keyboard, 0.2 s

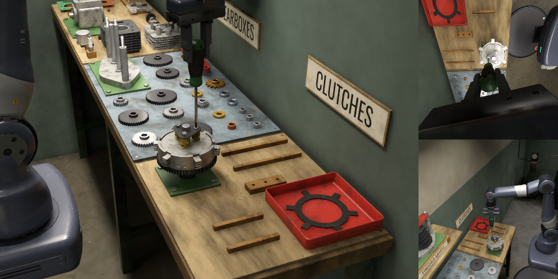R -25 415 1048, 0 100 -1, -80 -1 -60, 32. Base. Camera 715, 0 51 86, 100 0 0

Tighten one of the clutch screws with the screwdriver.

> d1 r1 q5 x11
